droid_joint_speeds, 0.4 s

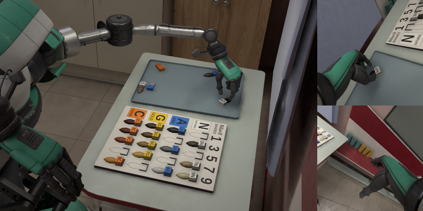R joints 140 82 -72 113 -84 104 -148, 420 -350 328, 0 0 -100, 100 0 0, 96, tips 15 -12 123, 21 106 124, 4 106 125, -13 107 122, -28 104 102. L joints 103 54 -85 49 112 -61 -43, 693 425 44, 3 -2 -100, -85 53 -3, 17, tips 15 -24 125, 16 -69 126, 6 -43 74, -10 -40 66, -22 -39 60. Torso joints 137. Base. Camera 752 -830 950, -19 76 -62, 97 26 2

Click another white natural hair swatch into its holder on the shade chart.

[0.00, 0.00, 0.00, 0.00, 0.00, 0.00, 0.00, 0.00, 0.000, 0.000, 0.000, 0.000, 0.000, 0.000, 0.000, 0.000, 0.000, 0.000, 0.000, 0.000, 0.000, 0.000, 0.000, -0.09, 0.08, 0.00, 0.19, -0.03, 0.12, 0.08, 0.84, 0.000, -0.005, 0.000, -0.001, 0.005, 0.000, 0.000, 0.000, 0.000, 0.000, 0.000, 0.000, 0.000, 0.000, 0.000, 0.000, 0.000, 0.000, 0.000]
